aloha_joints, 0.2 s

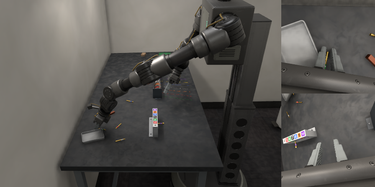R joints 20 27 -69 128 -37 -78 -64, 330 -35 121, 45 36 -82, 6 -93 -37, 30. L joints 64 8 -115 28 -28 1 -69, 724 213 15, 45 -9 -89, -19 -98 0, 13. Torso joints 889. Base. Camera 321 1231 835, 12 -86 -50, -99 -11 -4
[1.124, 0.131, -2.004, 0.490, -0.495, 0.014, -1.201, 0.12, 0.347, 0.466, -1.198, 2.236, -0.639, -1.354, -1.123, 0.27, 0.889, 0.000, 0.000, 0.000]

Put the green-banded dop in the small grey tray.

[1.123, 0.130, -2.005, 0.489, -0.495, 0.015, -1.201, 0.00, 0.347, 0.466, -1.198, 2.235, -0.639, -1.354, -1.123, 0.27, 0.889, 0.000, 0.000, 0.000]
